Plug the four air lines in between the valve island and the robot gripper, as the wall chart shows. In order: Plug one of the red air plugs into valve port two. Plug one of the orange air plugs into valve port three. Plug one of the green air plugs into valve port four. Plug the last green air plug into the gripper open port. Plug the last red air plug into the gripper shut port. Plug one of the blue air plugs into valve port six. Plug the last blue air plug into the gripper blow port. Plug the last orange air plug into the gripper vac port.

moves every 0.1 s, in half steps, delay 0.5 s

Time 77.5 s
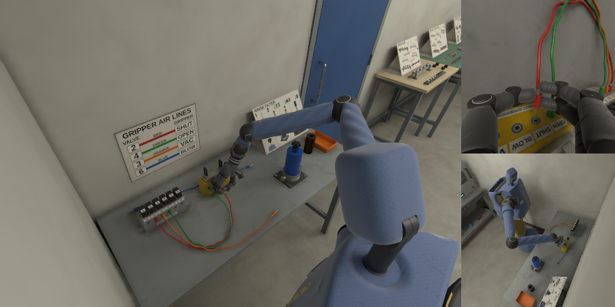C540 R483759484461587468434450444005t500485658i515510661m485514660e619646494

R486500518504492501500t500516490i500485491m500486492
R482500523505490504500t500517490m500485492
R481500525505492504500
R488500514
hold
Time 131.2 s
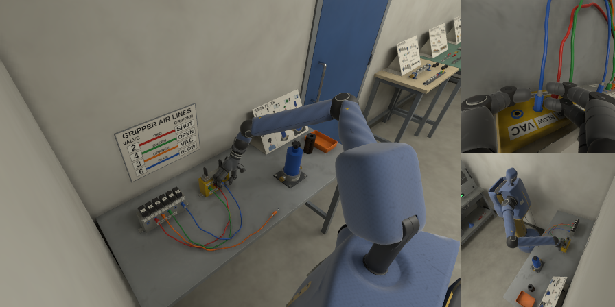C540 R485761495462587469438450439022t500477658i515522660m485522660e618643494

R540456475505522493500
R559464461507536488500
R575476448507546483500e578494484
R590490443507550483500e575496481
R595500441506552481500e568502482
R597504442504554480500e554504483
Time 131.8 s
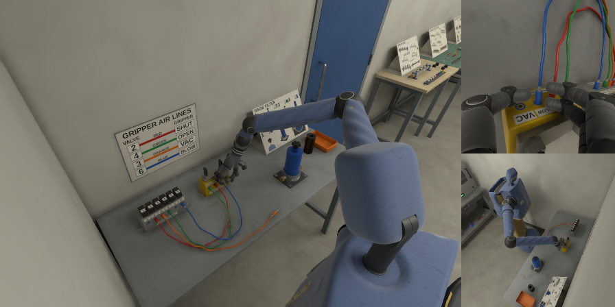C540 R490754495461588472433452443022t500477658i515522660m485522660e627640492

R597506442500554478500e542502487
R597504442498554478500e528500490
R599506443496554477500e521500491
R598506445495554476500e520502493
R595506446494554478500e516502493
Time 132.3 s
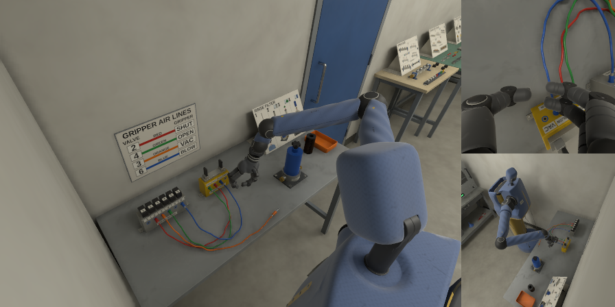C540 R513751482467594495409467477022t500477658i515522660m485521660e647640487

R589514450491554479500
R578522456489550480500
R551532471490542483500
R521536485493530486500
R504524495495516491500
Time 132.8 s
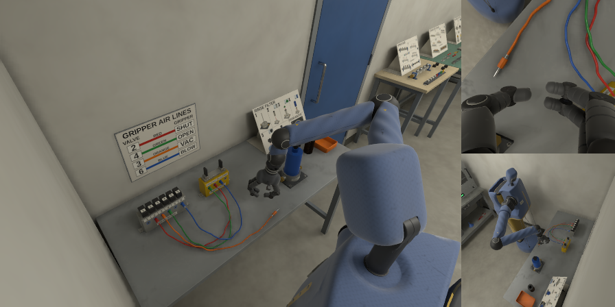C540 R537752469483598505404482522022t500477658i515522660m485521660e654640485

hold
hold
R501496496
R500500496
R489512489t500502499i500498499m500498499
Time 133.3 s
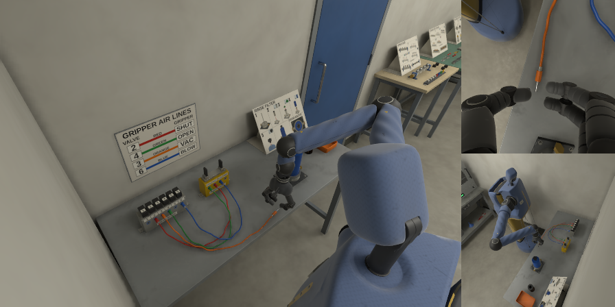C540 R555760460500600501421499561022t500477658i515522660m485521660e653643485

R481522482t500502500i500498500m500498500e472500510
R479530478t500503499i500498499m500497499
R479534477t500506497i500495498m500495498
R487530484t500501500i500499500m500499500
R494524489t500498502i500501502m500502501
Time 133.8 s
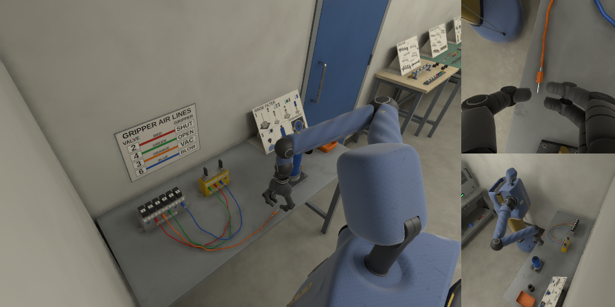C540 R555761460500600500421500562022t500477658i515522660m485521660e652643486

R500522496i500502502
R501520496
R499510497
R499504497t500505501i500496501m500496501
hold
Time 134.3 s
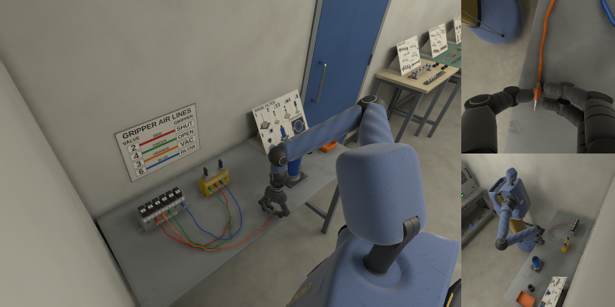C540 R550770456501600500421501562014t500482657i515518659m485517659e643644489

Ri500496501m500496501
Rt500500501i500495500m500499500
Rt500498500i500495500m500501500
Ri500495500
Rt500505497i500497498m500496498
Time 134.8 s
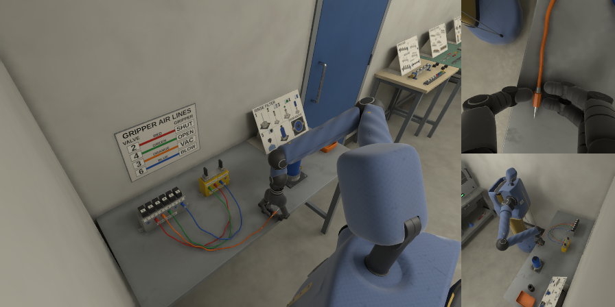C540 R550773456500600500421500562013t500482658i515517660m485517659e642646489

Rt500511494i500493496m500491496
Rt500516491i500489494m500487494
hold
Rt500514492
Ri500488494m500487494
